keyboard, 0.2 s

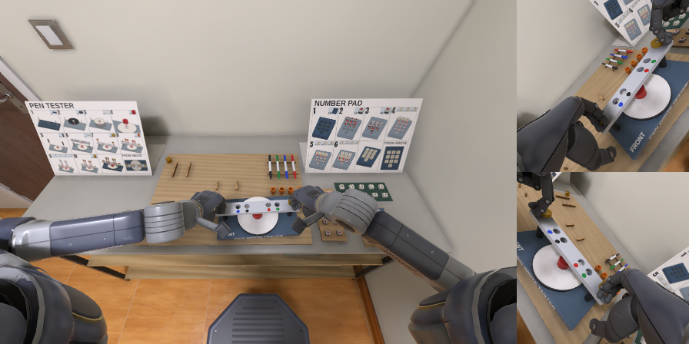R 129 554 278, 0 100 1, -39 -1 92, 33, tips 15 20 124, 23 69 125, 4 68 124, -10 40 66, -21 39 60. L -128 553 262, 0 100 1, -29 1 -96, 33, tips 15 -20 125, 24 -72 125, 7 -65 122, -10 -40 66, -21 -39 60. Base. Head 0 52. Camera 675, 0 78 62, 100 0 0

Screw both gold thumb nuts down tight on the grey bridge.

R> a17 w1 z5 index 1 3 0 middle -1 2 0 L> a13 w12 z5 middle -1 -3 1 B 0 0 0.1
